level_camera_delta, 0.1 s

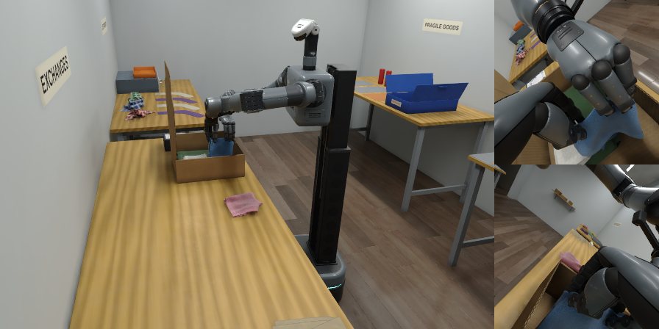R -74 689 1867, 9 94 -34, 24 -35 -91, 2, tips 13 31 123, 24 48 124, 6 53 126, -13 49 121. L -161 689 1845, 4 99 -14, 27 -14 -95, 4, tips 17 -35 124, 24 -55 125, 6 -55 125, -13 -48 121. Base. Camera 860, 1 41 91, 100 -1 0

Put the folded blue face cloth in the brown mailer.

R499511501498501499498t507535484i499481490m500487493r500495498 L498510500498500499496t504463482i498522490m500512494r500500500 B500500500
